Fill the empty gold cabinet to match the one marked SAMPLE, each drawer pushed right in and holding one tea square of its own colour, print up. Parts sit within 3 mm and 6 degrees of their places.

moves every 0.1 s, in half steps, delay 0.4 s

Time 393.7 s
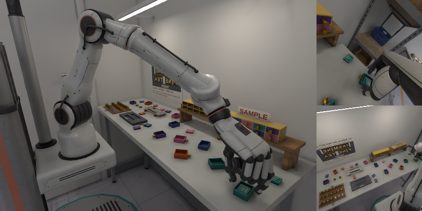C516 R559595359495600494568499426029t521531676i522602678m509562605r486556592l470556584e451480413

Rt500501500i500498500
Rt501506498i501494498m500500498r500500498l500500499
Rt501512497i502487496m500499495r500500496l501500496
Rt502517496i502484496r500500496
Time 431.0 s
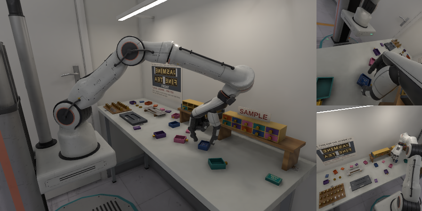C516 R545593425503600499414503551030t521531677i522603678m509562605r486557594l470555584e476499422

R514512522494502509500
R514518520494502507500
R509518512495502505500
R501512504
hold
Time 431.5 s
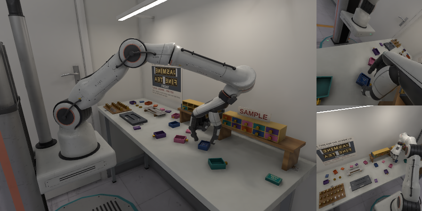C516 R546594427500600497414502551030t521531677i522603678m509562605r486557594l470556584e478501423

hold
hold
Rt500504500i500498500
Rt500509500i500492500
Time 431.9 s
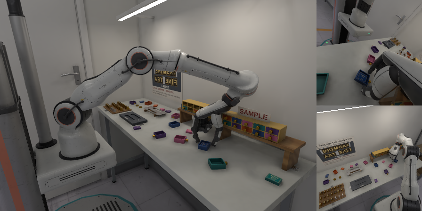C516 R548597429496600494415499552030t521531677i522603678m509562605r486557594l470556584e482507425

Rt500512500i500488500
Rt500505500i500488500
Rt500501499i500499499
Rt501507498i501494498m500500498r500500498l500500499
